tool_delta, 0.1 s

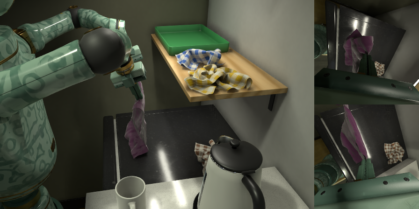R -71 429 841, 30 93 22, 95 -31 -2, 2. L -92 429 1006, 30 95 6, 93 -31 18, 2. Base. Camera 679, -1 48 87, 100 1 0

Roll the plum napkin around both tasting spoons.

R501516520487500501498 L501516520487499501502 B500500500
